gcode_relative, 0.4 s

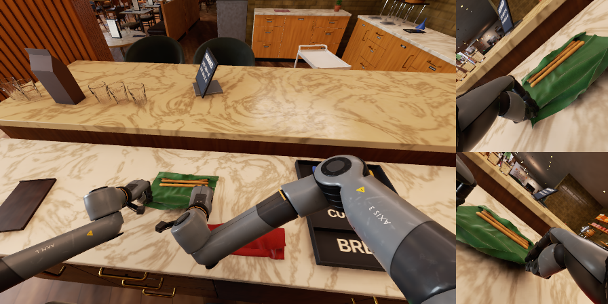R 446 132 53, 29 0 -96, 96 2 29, 0, tips 16 39 124, 24 51 125, 6 51 125, -13 48 121. L 451 345 20, 5 1 -100, -100 0 -5, 0, tips 15 -44 124, 24 -50 125, 6 -48 125, -13 -48 121. Base. Head 6 46. Camera 131 8 645, 69 7 -72, 10 -100 0

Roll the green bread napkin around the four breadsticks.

T1 G91 G1 X0.0 Y0.0 Z0.0 A0.0 B0.0 C0.0 S0.1
T2 G91 G1 X0.0 Y0.2 Z7.6 A0.1 B-1.3 C0.0 S0.0
